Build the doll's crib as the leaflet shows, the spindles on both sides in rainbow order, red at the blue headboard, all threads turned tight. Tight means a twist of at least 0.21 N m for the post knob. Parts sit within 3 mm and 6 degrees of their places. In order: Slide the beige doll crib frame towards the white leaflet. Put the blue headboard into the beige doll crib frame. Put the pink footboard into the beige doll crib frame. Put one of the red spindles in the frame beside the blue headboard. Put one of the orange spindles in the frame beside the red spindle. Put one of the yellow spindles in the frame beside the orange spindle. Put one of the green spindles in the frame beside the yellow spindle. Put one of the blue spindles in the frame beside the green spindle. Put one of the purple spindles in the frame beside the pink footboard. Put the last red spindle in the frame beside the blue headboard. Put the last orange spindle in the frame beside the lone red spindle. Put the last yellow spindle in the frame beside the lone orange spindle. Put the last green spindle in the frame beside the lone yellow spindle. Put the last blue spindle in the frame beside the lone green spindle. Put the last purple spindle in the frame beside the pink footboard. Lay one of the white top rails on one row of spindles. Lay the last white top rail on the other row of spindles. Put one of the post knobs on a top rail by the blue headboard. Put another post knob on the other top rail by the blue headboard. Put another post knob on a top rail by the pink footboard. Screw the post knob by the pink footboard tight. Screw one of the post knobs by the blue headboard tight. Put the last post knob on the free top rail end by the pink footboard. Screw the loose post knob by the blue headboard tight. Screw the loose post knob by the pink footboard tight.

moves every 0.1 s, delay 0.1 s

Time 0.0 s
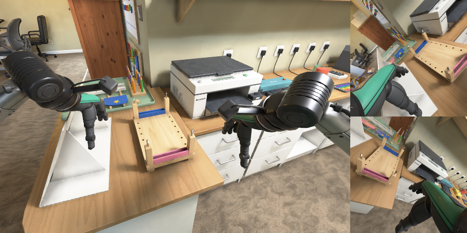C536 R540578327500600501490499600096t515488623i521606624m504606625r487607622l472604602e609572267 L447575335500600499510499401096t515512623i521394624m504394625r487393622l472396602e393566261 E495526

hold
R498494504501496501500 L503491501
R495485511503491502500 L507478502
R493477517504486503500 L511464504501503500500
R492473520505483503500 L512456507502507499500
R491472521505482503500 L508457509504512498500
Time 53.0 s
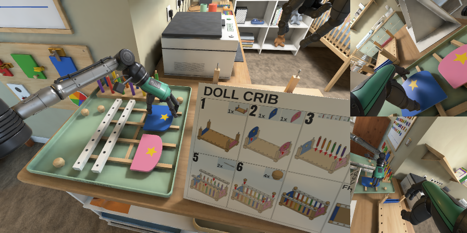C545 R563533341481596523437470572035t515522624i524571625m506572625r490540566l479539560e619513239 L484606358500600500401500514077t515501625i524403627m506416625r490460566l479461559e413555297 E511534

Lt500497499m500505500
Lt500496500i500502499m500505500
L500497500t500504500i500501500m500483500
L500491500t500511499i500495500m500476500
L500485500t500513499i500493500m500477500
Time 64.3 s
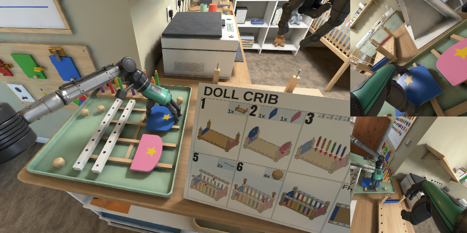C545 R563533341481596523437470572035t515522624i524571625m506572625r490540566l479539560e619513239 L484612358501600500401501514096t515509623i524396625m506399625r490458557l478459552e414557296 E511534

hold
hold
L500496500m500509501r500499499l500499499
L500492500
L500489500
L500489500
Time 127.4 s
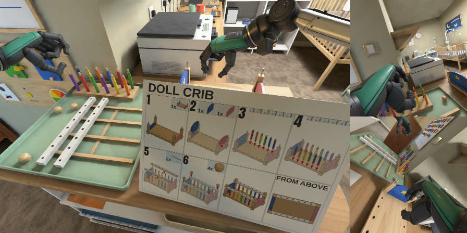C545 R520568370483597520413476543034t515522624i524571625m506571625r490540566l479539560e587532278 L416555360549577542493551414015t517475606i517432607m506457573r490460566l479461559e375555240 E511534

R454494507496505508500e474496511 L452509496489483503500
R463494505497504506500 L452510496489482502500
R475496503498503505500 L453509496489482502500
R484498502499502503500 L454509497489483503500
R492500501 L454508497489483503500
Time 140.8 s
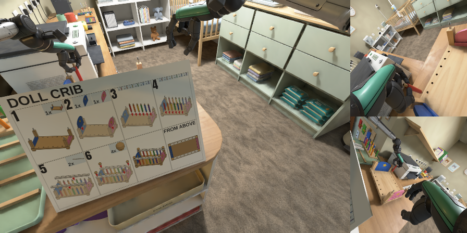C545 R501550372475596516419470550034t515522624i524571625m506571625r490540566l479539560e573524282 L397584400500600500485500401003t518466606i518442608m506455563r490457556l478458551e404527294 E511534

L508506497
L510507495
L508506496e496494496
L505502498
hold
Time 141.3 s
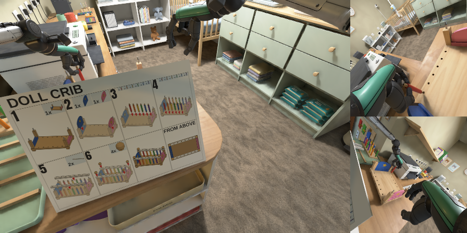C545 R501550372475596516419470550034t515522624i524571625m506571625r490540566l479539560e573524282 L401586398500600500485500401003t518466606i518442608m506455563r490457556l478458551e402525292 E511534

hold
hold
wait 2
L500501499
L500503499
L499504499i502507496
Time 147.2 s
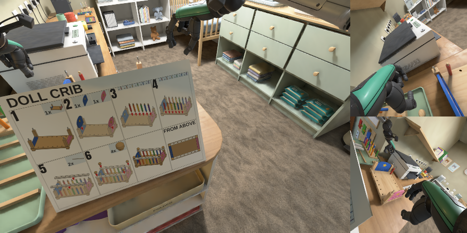C545 R501550372475596516419470550034t515522624i524571625m506571625r490540566l479539560e573524282 L370572372500600501562500421017t517475606i517431608m506456574r490460566l478461559e385512267 E511534

L476502479500481500500
L476503478499481500500
L475503478499481500500
L475502479499481500500
L476502479499481500500
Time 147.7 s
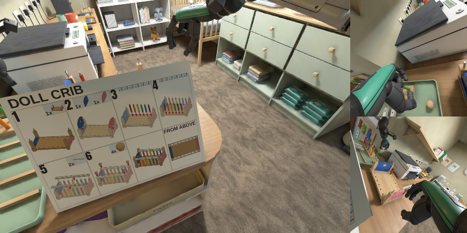C545 R501551373475596515419470550034t515522624i524571625m506571625r490540566l479539560e573524282 L359574362500600501582500443017t517475606i517431608m506456574r490460566l478461559e382513262 E511534

L476502478500481500500
L476503478500481500500
L476505478500481500500
L476507478499481500500
L479512481499484500500
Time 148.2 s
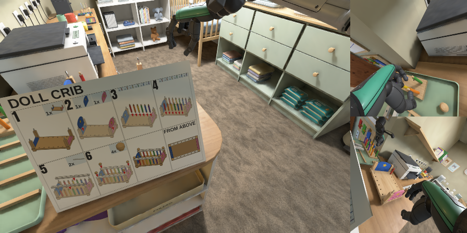C545 R501551373475596516419470550034t515522624i524571625m506571625r490540566l479539560e573524282 L347576351500600501596500474017t517475606i517431608m506456574r490460566l478461559e380515259 E511534

L485519487499489500500e500504502
L491522492500494500500e500504503
L496518497500497500500
L500510499
L501504499
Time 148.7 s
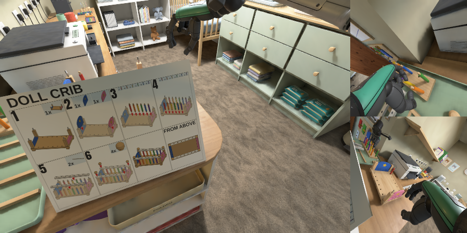C545 R501550372475596516419471550034t515522624i524571625m506571625r490540566l479539560e573524282 L342584347500600500599500485017t517475606i517431608m506456574r490460566l478461559e380516260 E511534

L500501500
L500500500
hold
hold
hold
L499507498
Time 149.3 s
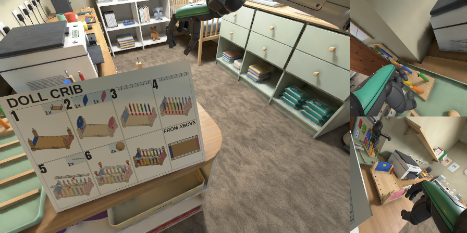C545 R501550372475596516419470550034t515522624i524571625m506571625r490540566l479539560e573524282 L342584347500600500599500485017t517475606i517431608m506456574r490460566l478461559e380517260 E511534

L498515497
L498521497
L499519499
L500514500
L500508500
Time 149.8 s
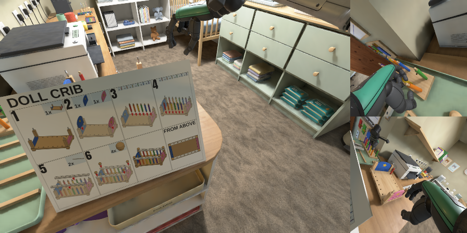C545 R501550372475596516419471550034t515522624i524571625m506571625r490540566l479539560e573524282 L342593347500600500599500485017t517475606i517431608m506456574r490460566l478461559e379520261 E511534

L500504499
hold
L500500500
hold
hold
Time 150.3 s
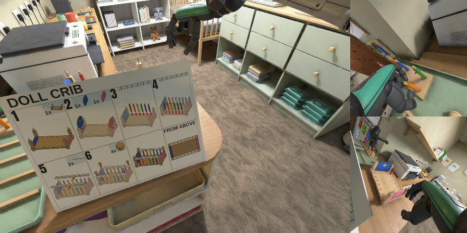C545 R501550372475596516419470550034t515522624i524571625m506571625r490540566l479539560e573524282 L342594347500600500599500485017t517475606i517431608m506456574r490460566l478461559e379520261 E511534

hold
Lt500495500i500505500
hold
Li500505500
Li500505500
Lt500499500i500505500
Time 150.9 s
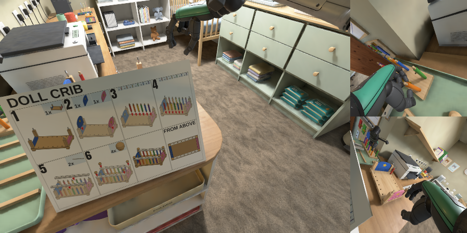C545 R501550372475596516419470550034t515522624i524571625m506571625r490540566l479539560e573524282 L342594347500600500599500485008t517470606i518438608m506456574r490460566l478461559e379520261 E511534

Lt500498500i500505500
Lt500497500i500505500
Lt500496500i500505500
Lt500498500i500503500
Lt501499499i501502498r500500499
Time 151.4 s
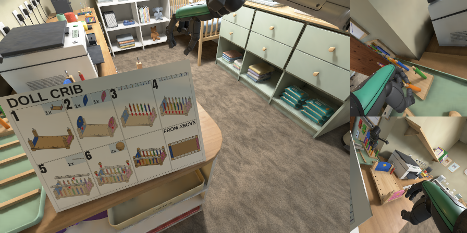C545 R501550372475596516419470550034t515522624i524571625m506571625r490540566l479539560e573524282 L342594347500600500599500485004t517468607i518442609m506456574r490460566l478461559e379520261 E511534

Lt501497498i501504497m500500497r500500497l501500498
Lt501496498i501505497
Lt500495498i501506497m500500497r500500497l501500497
Lm500500497r500500497
Lm500500497r500500497l500500498
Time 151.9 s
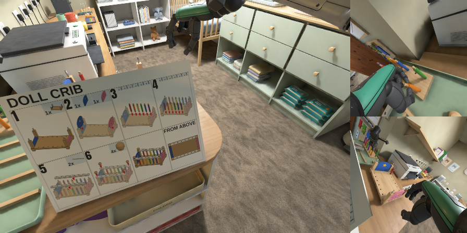C545 R501550372475596516419470550034t515522624i524571625m506571625r490540566l479539560e573524282 L342594347500600500599500485002t518467606i519442608m506456570r490460562l479461556e379520261 E511534

Lm500500497r500500497l500500498
hold
Lm500500497r500499497l500499498
L500496500
L500490499m500500497l500499498
L501481499r499499498l500499498
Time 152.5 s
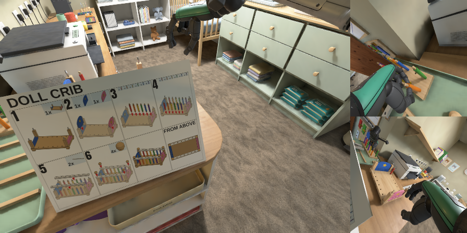C545 R501550372475596516419471550034t515522624i524571625m506571625r490540566l479539560e573524282 L342592346500600500599500485002t518466606i519442608m506456565r490460558l479459553e379520260 E511534

L501473499
L501459500m500499499r500499499l500499499
L501449500e503482495
L503442502500501500500m500499499r500498499e506477497
L507444505500503500500
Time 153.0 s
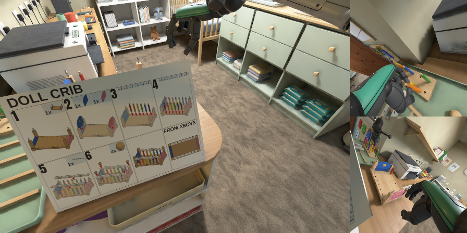C545 R501550372475596516419470550034t515522624i524571625m506571625r490540566l479539560e573524282 L342572347500600501599500484003t518466606i519442608m506455563r490458556l478458551e380513258 E511534

L520455515500507500500
L532468525499512500500
L541482533499515500500
L544490536500517500500
L545494536501517500500
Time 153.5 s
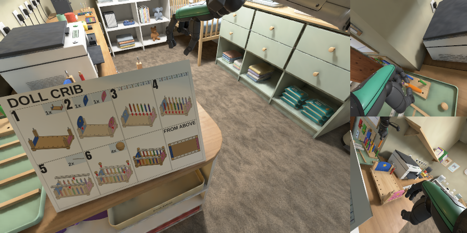C545 R501550372475596516419471550034t515522624i524571625m506571625r490540566l479539560e573524282 L356557357500600500595500468003t518466606i519442608m506455563r490457556l478458551e386505264 E511534

L545494536501517500500
L546494536501517500500
L546494536501517500500
L545494536501517500500
L545494536501517500500
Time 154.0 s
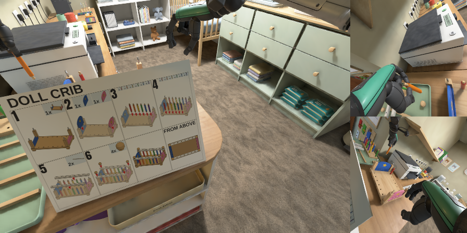C545 R501550372475596516419471550034t515522624i524571625m506571625r490540566l479539560e573524282 L381555377500600500579500439003t518466606i519442608m506455563r490457556l478458551e396501276 E511534

L545494536501517500500
L545495535501517500500
L544498535501517500500
L542505534501516500500
L533522528501513500500
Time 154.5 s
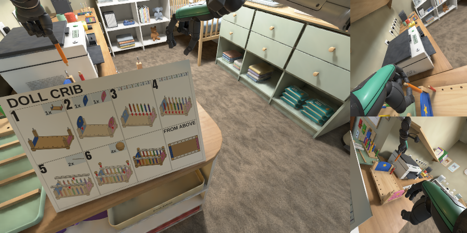C545 R501550372475596516419471550034t515522624i524571625m506571625r490540566l479539560e573524282 L401554393500600500560500420003t518466606i519442608m506455563r490457556l478458551e410504289 E511534

L522539519501509500500
L509550509
L502551503
L498545500501500500500
L499537500
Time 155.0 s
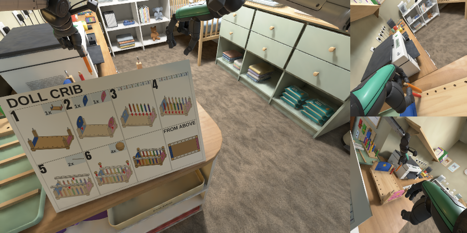C545 R501550372475596516419471550034t515522624i524571625m506571625r490540566l479539560e573524282 L410577400500600500551500414003t518466606i519442608m506455563r490457556l478458551e412513295 E511534

L500525500
L500515500
L500506500
hold
L500500499
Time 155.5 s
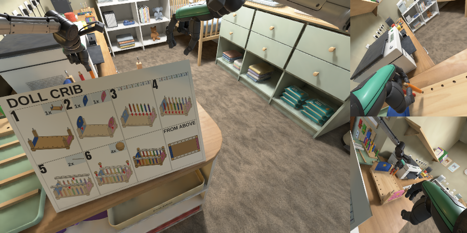C545 R501550372475596516419470550034t515522624i524571625m506571625r490540566l479539560e573524282 L410585400500600500551500414003t518466606i519442608m506455563r490457556l478458551e412515296 E511534

hold
hold
L500500500
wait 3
L499503501
L498506501
L498506501
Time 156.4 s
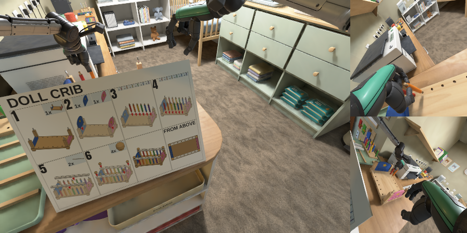C545 R501550372475596516419470550034t515522624i524571625m506571625r490540566l479539560e573524282 L409587400500600500551500414003t518466606i519442608m506455563r490457556l478458551e412516296 E511534

hold
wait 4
L500500500
L501501500
L501503500
L501504500
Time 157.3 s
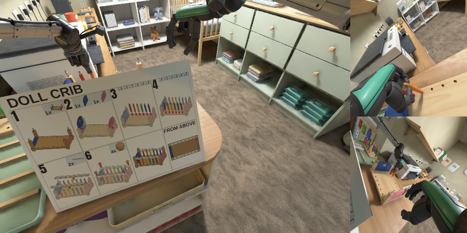C545 R501550372475596516419470550034t515522624i524571625m506571625r490540566l479539560e573524282 L409587401500600500551500414003t518466606i519442608m506455563r490457556l478458551e413517296 E511534

L500504499
L500504499
L500503499
L500502500
hold
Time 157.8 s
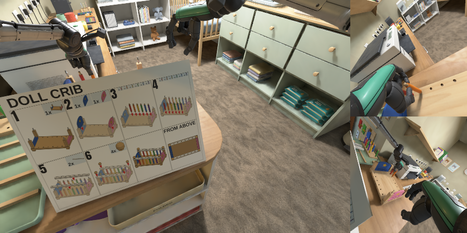C545 R501550372475596516419470550034t515522624i524571625m506571625r490540566l479539560e573524282 L409589400500600500551500414003t518466606i519442608m506455563r490457556l478458551e413518297 E511534

hold
hold
L500501499
L500504499
L500506500
L500505500
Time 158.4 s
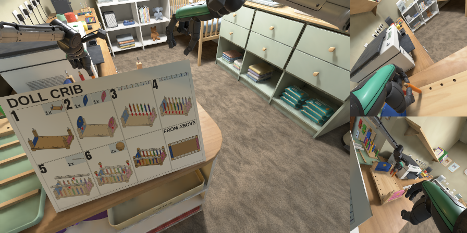C545 R501550372475596516419470550034t515522624i524571625m506571625r490540566l479539560e573524282 L409591400500600500551500414003t518466606i519442608m506455563r490457556l478458551e413519297 E511534

L500503500
hold
hold
L500500500
hold
